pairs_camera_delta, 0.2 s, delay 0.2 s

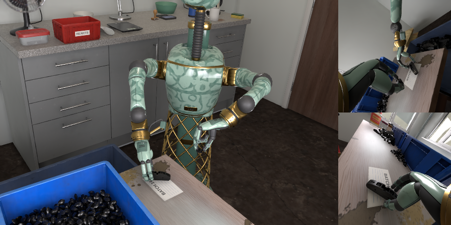R -62 205 1089, 20 89 41, -5 43 -90, 33, tips 12 16 105, 18 62 105, 4 63 106. L 103 114 1054, -28 94 21, 92 21 32, 7, tips 15 -25 105, 13 -54 105, 5 -37 56. Camera 1474, 6 -88 -47

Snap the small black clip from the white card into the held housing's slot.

R: position x=-4 y=+0 z=+0 rotation rx=+0.5 ry=+7.7 rz=-15.3 grip=+1 thumb thumb_x=+0 thumb_y=+0 thumb_z=+0 index index_x=+0 index_y=+0 index_z=+0 middle middle_x=+0 middle_y=+0 middle_z=+0 | L: position x=+0 y=+0 z=+1 grip=-7 thumb thumb_x=-1 thumb_y=-5 thumb_z=-1 index index_x=+1 index_y=+5 index_z=-1 middle middle_x=+0 middle_y=+0 middle_z=+0
